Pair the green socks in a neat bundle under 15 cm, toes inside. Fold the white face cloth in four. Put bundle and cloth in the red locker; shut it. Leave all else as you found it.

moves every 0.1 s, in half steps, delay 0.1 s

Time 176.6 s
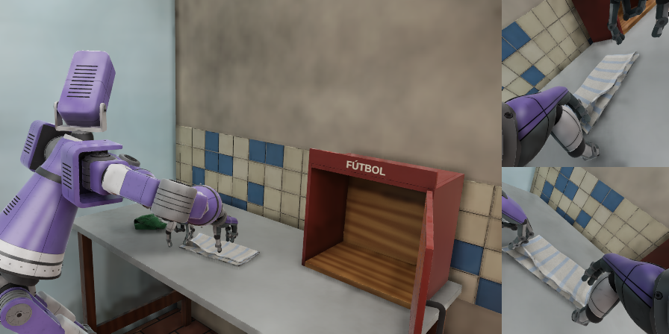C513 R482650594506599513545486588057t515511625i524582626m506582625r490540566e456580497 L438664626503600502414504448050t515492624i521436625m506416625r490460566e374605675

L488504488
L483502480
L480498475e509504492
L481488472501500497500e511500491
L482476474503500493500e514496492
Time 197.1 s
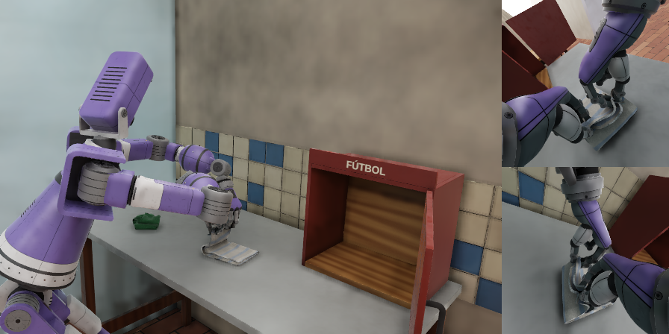C513 R471649617491599508595506532003t514544624i524562624m507562624r490542557e478595536 L484649634489599504439490578006t515462625i523441624m506442624r489457556e406584676

R562544460506500510500 L564542463508500509500
R545552470504500507500r500501499 L549552473506500506500
R530554480503500505500 L532554483504500502500
R517546490 L521546492501498502500
R510534494 L511534495
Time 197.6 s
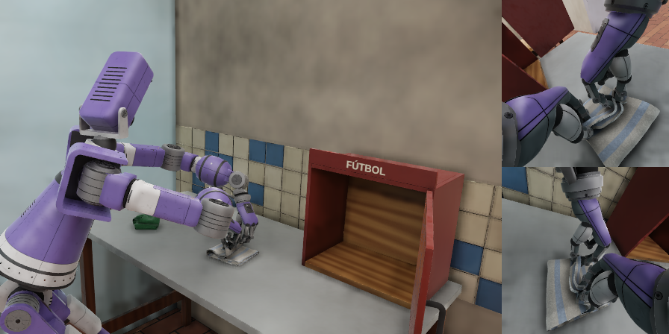C513 R483660610484598513594511532003t514544624i524562624m507562624r490543556e479599521 L497660626482598508439483578006t516462624i523441624m506442624r489457556e424590662

R505520497 L505520497502500499500
Rm499493498
R499504498
hold
Rt503519492 Lt502479492i499507498m500507497
R501500497t502506497i499501500m500501500r500499502 L504500500t500494498i501495502m500495501r501501502
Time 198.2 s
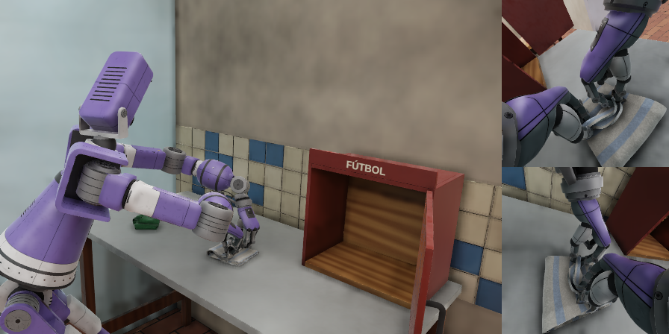C513 R485663609484598513594511532003t514544624i524562624m506562624r490543555e478601520 L498663626482598508439482577006t516462624i523441624m506442624r489457556e425592659

R505498497t501482502i500514502m500514502r500497506 L506498499t499526503i501475504m501476504r501501505
R510498494t501465501i500523501m500521502r500499507 L511496495t500546500i501458500m500455501r500501507
R515496491t500465501i500523501m500523501r500500507 L515494491t500549498i500463498m500460499r500500507
R522494487t500469498i500518499m500514500r500499506 L523494484m500474497r500501505
R527494483t500486498i500507499 L527494483t500513497i500491498m500491498r500501504e526494470
